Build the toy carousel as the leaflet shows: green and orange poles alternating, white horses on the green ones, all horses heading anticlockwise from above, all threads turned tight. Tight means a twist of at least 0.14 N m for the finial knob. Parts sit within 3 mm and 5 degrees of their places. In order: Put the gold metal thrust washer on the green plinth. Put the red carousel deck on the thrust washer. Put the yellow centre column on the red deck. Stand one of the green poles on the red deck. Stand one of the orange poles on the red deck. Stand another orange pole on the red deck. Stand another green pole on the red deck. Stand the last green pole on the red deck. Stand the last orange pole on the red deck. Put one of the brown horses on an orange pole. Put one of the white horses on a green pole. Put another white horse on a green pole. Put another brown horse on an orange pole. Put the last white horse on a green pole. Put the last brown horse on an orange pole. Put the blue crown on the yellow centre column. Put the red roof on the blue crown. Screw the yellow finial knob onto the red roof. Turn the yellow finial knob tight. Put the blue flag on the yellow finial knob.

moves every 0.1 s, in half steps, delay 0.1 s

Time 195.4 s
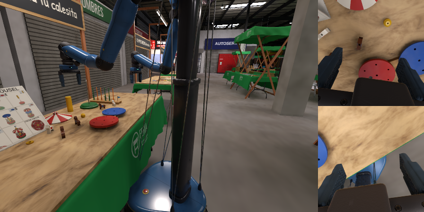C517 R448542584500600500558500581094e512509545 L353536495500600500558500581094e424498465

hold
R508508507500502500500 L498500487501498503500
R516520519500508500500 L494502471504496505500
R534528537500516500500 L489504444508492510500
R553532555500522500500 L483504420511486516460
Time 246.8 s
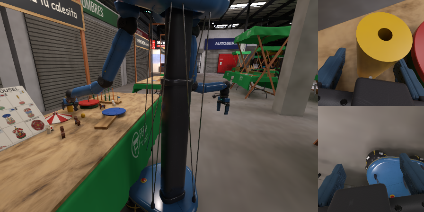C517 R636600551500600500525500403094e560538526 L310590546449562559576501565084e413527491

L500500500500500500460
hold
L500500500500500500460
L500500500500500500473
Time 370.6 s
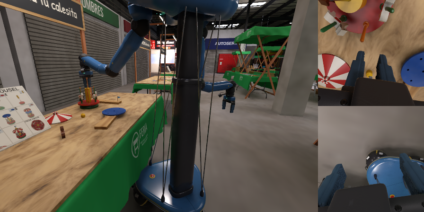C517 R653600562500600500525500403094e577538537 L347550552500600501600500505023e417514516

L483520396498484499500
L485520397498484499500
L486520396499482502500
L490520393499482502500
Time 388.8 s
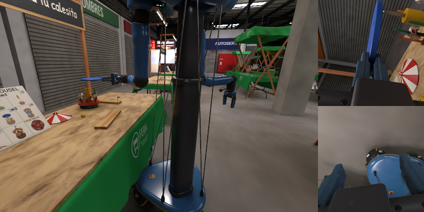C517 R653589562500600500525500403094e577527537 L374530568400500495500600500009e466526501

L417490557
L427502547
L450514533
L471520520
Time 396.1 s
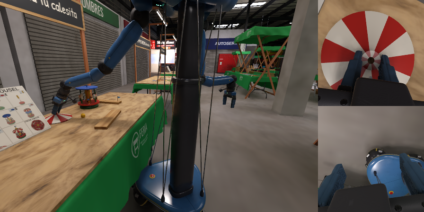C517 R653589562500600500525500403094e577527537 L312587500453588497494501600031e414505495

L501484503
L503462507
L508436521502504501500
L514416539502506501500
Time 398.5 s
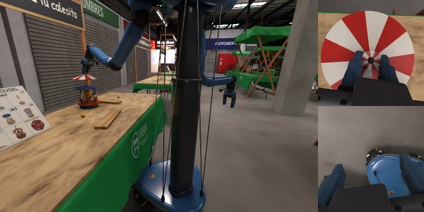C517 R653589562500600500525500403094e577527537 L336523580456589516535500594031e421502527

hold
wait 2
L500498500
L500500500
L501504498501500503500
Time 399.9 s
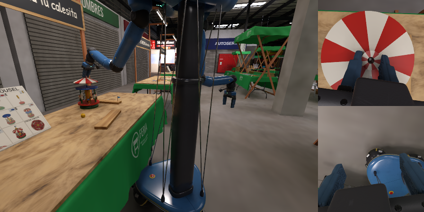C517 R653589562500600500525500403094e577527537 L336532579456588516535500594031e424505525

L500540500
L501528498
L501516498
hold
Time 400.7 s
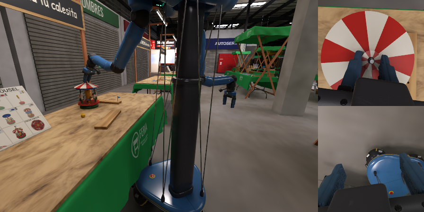C517 R653589562500600500525500403094e577527537 L336541579455588517535500594031e425506524

hold
hold
hold
L504490498
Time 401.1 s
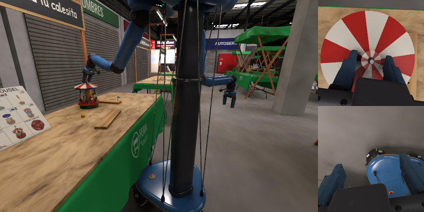C517 R653589562500600500525500403094e577527537 L336541579455588517535500594046e425506524

L509472496
L515460495
L516458493
L517470480499496497500
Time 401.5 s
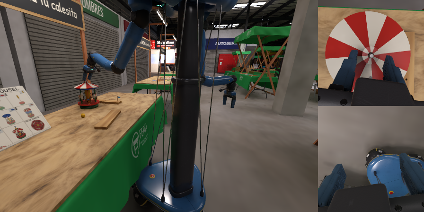C517 R653589562500600500525500403094e577527537 L338534578455588517535500594046e426507524

L521490461498488492500
L526512438499476483504
L531530418500464477500
L532544407500456469500
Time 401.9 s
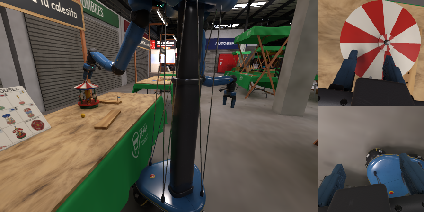C517 R653589562500600500525500403094e577527537 L344535566463593509519497598046e428510519

L532552405500450465500
L529556405500446465500
L526560411500446465500
L521564415501450468500
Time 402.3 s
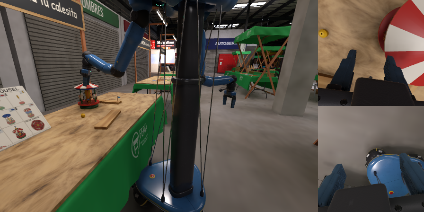C517 R653589562500600500525500403094e577527537 L350546548484599501483496599050e428512513

L515570418501462475500
L510574422502476485500
L507574427501490494500
L507576430
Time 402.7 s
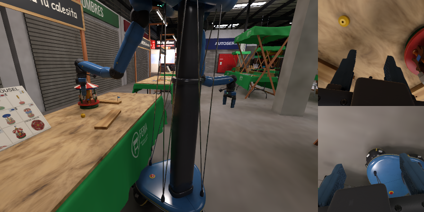C517 R653589562500600500525500403094e577527537 L354562530500600500459500591050e428514505

L508578432
L509578438
L507574446
L503564460
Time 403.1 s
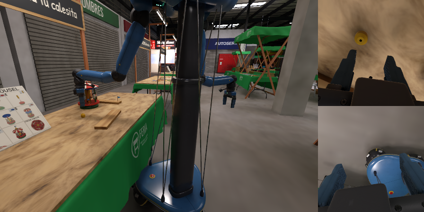C517 R653589562500600500525500403094e577527537 L356581514500600501459500591050e434518498

L503548476
L502528489
hold
L500500500
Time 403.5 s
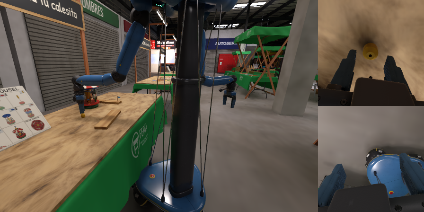C517 R653589562500600500525500403094e577527537 L356589511500600500459500591050e434518497

hold
hold
L500514500
L500528500
L500532500
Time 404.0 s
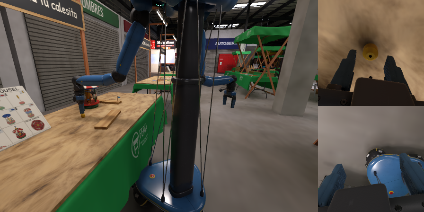C517 R653589562500600500525500403094e577527537 L356591511500600500459500591050e434518497

L500530500499498502500
L500524500
L500518500500500500473
L501510498
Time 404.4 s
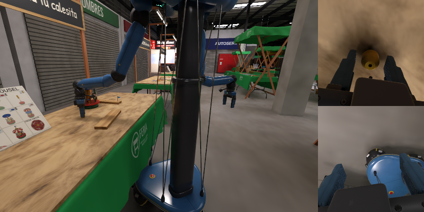C517 R653589562500600500525500403094e577527537 L356596511499600500458500591050e433518497

hold
hold
hold
hold
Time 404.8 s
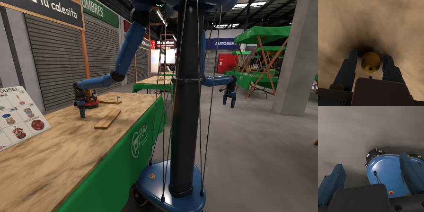C517 R653589562500600500525500403094e577527537 L356598511500600500458500591030e432517497

hold
hold
L499496502500500500493
L499482502500500500504
L497464505
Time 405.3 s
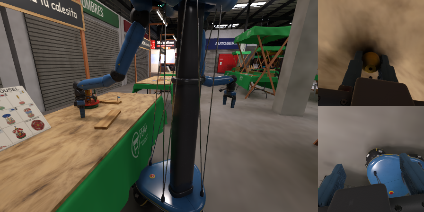C517 R653589562500600500525500403094e577527537 L356597511500600500458500591029e432517497

L494444522
L489426538
L484416549
L481414554498498499500
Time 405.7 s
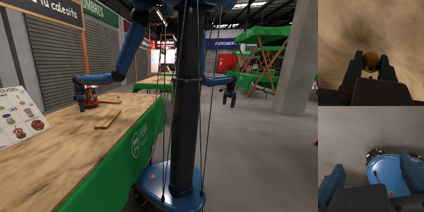C517 R653589562500600500525500403094e577527537 L354583516499600500458500591029e432517500

L477414558500488500500
L477416558501474498500
L477422558501450498500
L477428561500430500500
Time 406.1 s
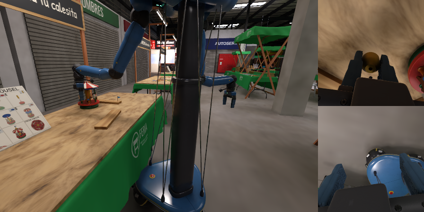C517 R653589562500600500525500403094e577527537 L349564529500600500445500584029e424511506

L478432568500424500500
L479434574500424500500
L480434579502426501500
L481436582502428501500
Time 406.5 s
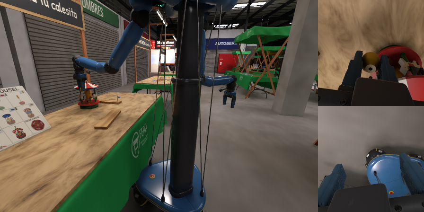C517 R653589562500600500525500403094e577527537 L344549545500600499408500540029e416502515

L482438585500430500500
L481438586500434500500
L481444586502440501500
L480452584502446501500
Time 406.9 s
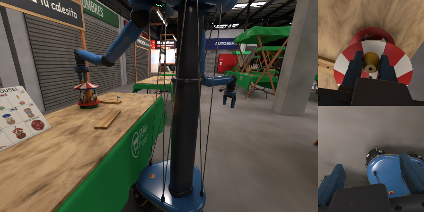C517 R653589562500600500525500403094e577527537 L339536564500600499401500490029e407488527

L484468572502456501500
L488486558502468501500
L493506535502482501500
L494516517502492501500
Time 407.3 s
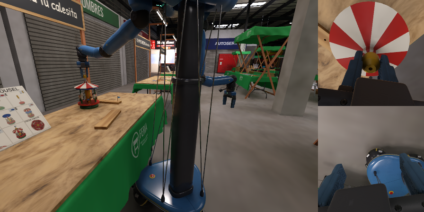C517 R653589562500600500525500403094e577527537 L336531578500600500408500461029e403474535

L497514505
hold
L500500500500500500500
hold
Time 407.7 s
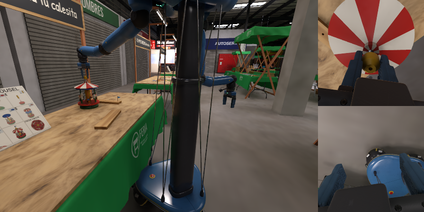C517 R653589562500600500525500403094e577527537 L336533580500600500409500459029e403473536

hold
L501504498
L502510497
L502514497
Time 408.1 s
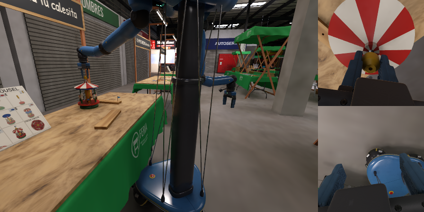C517 R653589562500600500525500403094e577527537 L336534580500600500409500459029e403473535

L501512498498500499500
L500508500
hold
hold
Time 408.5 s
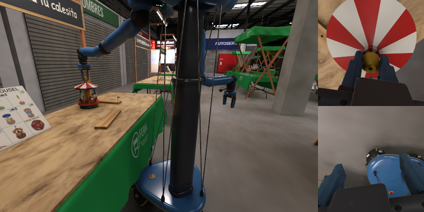C517 R653589562500600500525500403094e577527537 L336536579500600499409500459029e402472536

hold
hold
L500500500500546500500
L500500500500592500500
L500500500500608500500
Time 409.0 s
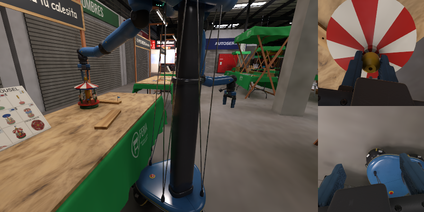C517 R653589562500600500525500403094e577527537 L336536579500600499402500482029e403472536

L500500500500608500500
L500500500500610500500
L500500500501610498500
L500500500501608498500
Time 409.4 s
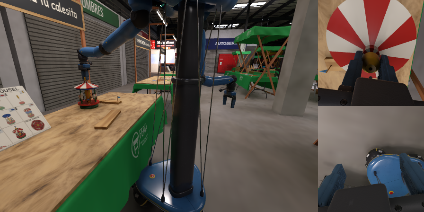C517 R653589562500600500525500403094e577527537 L336536579500600499420500561029e403473536

L500500500500608500500
L500500500500610500500
L500500500498610499500
L501502498498608499500
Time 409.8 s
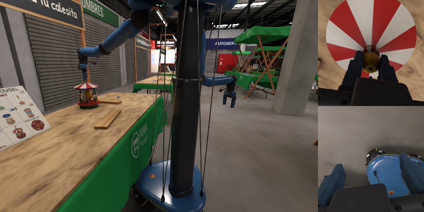C517 R653589562500600500525500403094e577527537 L336536579500600500481500598029e403473536

L501502498500610500500
L501500498500610500500
L501502498498608499500
L501502498498608499500
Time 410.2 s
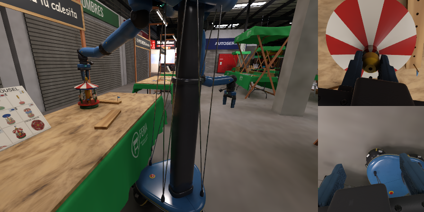C517 R653589562500600500525500403094e577527537 L336536579500600500568500573029e403473536

L501502498498610499500
L501502498498610499500
L500502500499608497500
L500502500501608498500
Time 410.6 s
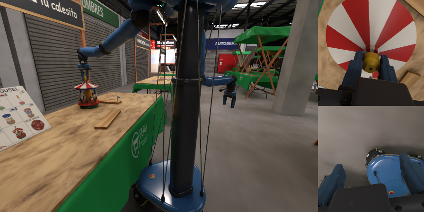C517 R653589562500600500525500403094e577527537 L336536579500600499600500499029e402472536

L501502498500610500500
L501500498500610500500
L501500498500610500500
L500500500500608500500
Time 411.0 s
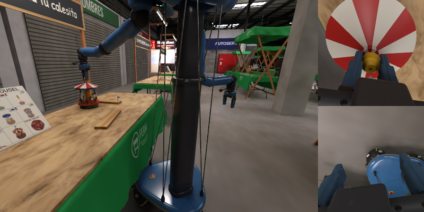C517 R653589562500600500525500403094e577527537 L336536579500600500566500425029e403474535

L500500500498608499500
L500502500498610499500
L500502500500602500510
L500500500500564500506
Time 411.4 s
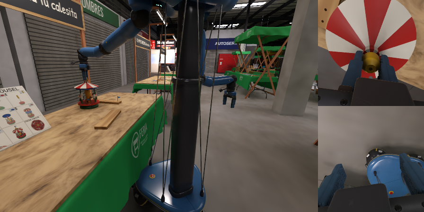C517 R653589562500600500525500403094e577527537 L336536579500600499489499401029e403473536

hold
hold
hold
hold
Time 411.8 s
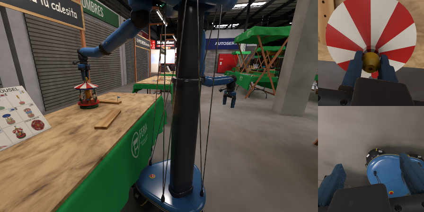C517 R653589562500600500525500403094e577527537 L336536579499600500471499404029e403473536

L500500500
hold
L501500498500492500500
L501500498500452500500
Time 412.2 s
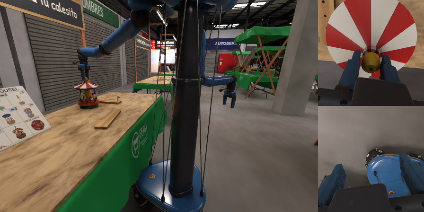C517 R653589562500600500525500403094e577527537 L336536579499600499472499404035e403473536

L500500500500408500500
L500498500500390500500
L500498500500386500500
L498500499500386500500
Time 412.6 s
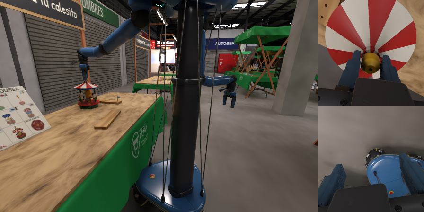C517 R653589562500600500525500403094e577527537 L336536579500600499539499408035e403473536

L500500500500386500500
L500498500499384502500
L500498500499384502500
L500500500502386501500
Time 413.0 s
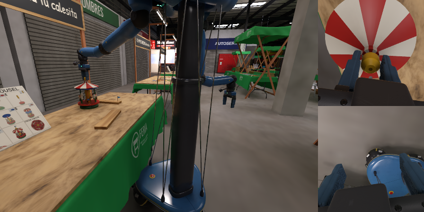C517 R653589562500600500525500403094e577527537 L336536579500600499596500472035e403472536

L500500500502386501500
L501500498500386500500
L501498498500386500500
L500498500500386500500
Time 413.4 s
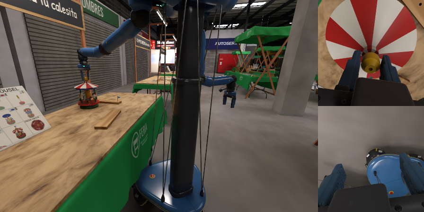C517 R653589562500600500525500403094e577527537 L336536579500600500583500555035e403473536

L500500500500386500500
L500500500500386500500
L500500500500386500500
L500498500500386500500
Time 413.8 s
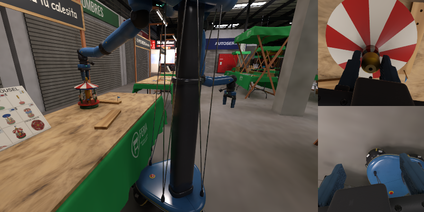C517 R653589562500600500525500403094e577527537 L336536579500600499511501599035e403472536

L500498500500384500500
L500500500499384502500
L500500500499386502500
L501500498502386501500
